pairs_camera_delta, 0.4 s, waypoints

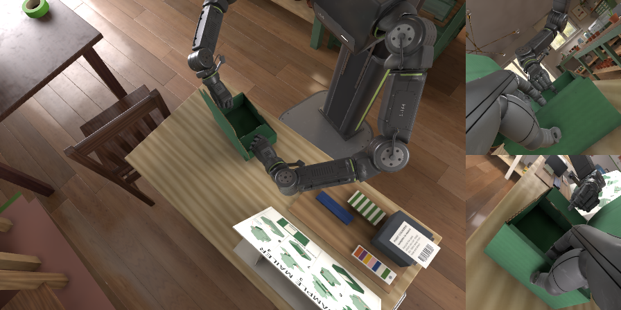R -18 -186 1201, 16 46 87, 56 68 -47, 0, tips 14 30 104, 14 46 103, 5 38 50, -8 36 47, -18 35 43. L 92 -40 1109, -23 -21 95, 46 84 30, 21, tips 13 -17 104, 13 -65 105, 6 -36 59, -8 -35 52, -18 -33 47. Base. Camera 1071, -11 -38 -92

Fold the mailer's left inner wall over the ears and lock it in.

R: position x=+2 y=+3 z=+10 rotation rx=+0.4 ry=+0.3 rz=-0.1 grip=+1 thumb thumb_x=+4 thumb_y=+33 thumb_z=-19 index index_x=+6 index_y=-26 index_z=-16 middle middle_x=+0 middle_y=-1 middle_z=+3 ring ring_x=+0 ring_y=+0 ring_z=+0 little little_x=+0 little_y=+0 little_z=+0 | L: position x=+0 y=+3 z=+10 rotation rx=+1.4 ry=-0.8 rz=+0.2 grip=-14 thumb thumb_x=+1 thumb_y=-3 thumb_z=+0 index index_x=+0 index_y=+5 index_z=+0 middle middle_x=+0 middle_y=+0 middle_z=+0 ring ring_x=+0 ring_y=+0 ring_z=+0 little little_x=+0 little_y=+0 little_z=+0 | base forward=+0 left=+0 turn_left=+0.0
